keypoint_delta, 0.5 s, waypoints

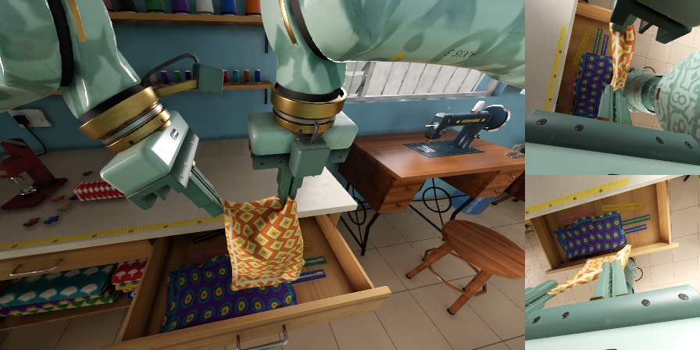R 38 177 207, -3 98 17, 99 0 17, 2. L -68 176 177, 42 90 8, 18 1 -98, 2. Base. Head -10 35. Camera 586, 0 57 82, 100 0 0

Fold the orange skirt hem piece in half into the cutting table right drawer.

R500500500496500499505500501 L500500500499500504501500495 B500500500 E499500
